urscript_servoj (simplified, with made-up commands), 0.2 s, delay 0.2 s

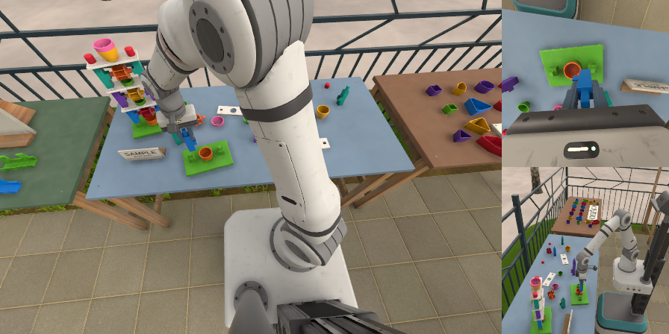R joints -43 23 108 0 49 30, 420 337 173, 0 0 -100, -23 97 0, 23. Torso joints 410. Base. Camera -11 145 704, 49 -4 -87, -8 -100 0
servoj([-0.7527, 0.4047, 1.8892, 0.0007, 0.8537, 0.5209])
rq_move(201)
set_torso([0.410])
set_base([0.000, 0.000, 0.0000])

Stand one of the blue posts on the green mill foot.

servoj([-0.7805, 0.4579, 1.8476, 0.0054, 0.8377, 0.5452])
rq_move(222)
set_base([0.000, 0.000, -0.0003])
